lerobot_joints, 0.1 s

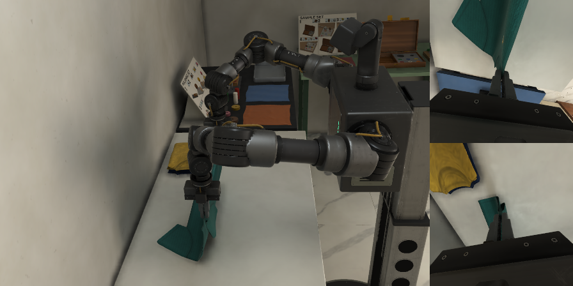R joints 106 33 -119 96 -68 11 62, 556 -279 201, 2 0 -100, -100 1 -2, 5. L joints 106 17 -119 93 -65 13 -105, 557 162 201, 2 0 -100, -100 0 -2, 5. Torso joints 777. Base. Camera 323 1253 1112, 14 -85 -50, -99 -11 -8
{"right_j1.pos": 106.5, "right_j2.pos": 32.5, "right_j3.pos": -119.2, "right_j4.pos": 96.0, "right_j5.pos": -68.0, "right_j6.pos": 10.6, "right_j7.pos": 62.5, "right_grip.pos": 4, "left_j1.pos": 106.1, "left_j2.pos": 17.4, "left_j3.pos": -118.7, "left_j4.pos": 93.2, "left_j5.pos": -65.2, "left_j6.pos": 13.1, "left_j7.pos": -105.2, "left_grip.pos": 4, "t1.pos": 776.8, "forward.pos": 0.0, "left.pos": 0.0, "turn_left.pos": 0.0}

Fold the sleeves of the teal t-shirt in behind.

{"right_j1.pos": 105.4, "right_j2.pos": 33.6, "right_j3.pos": -119.1, "right_j4.pos": 98.5, "right_j5.pos": -66.8, "right_j6.pos": 7.2, "right_j7.pos": 64.0, "right_grip.pos": 6, "left_j1.pos": 105.1, "left_j2.pos": 18.0, "left_j3.pos": -118.8, "left_j4.pos": 95.4, "left_j5.pos": -64.3, "left_j6.pos": 9.7, "left_j7.pos": -103.7, "left_grip.pos": 6, "t1.pos": 776.8, "forward.pos": 0.0, "left.pos": 0.0, "turn_left.pos": 0.0}
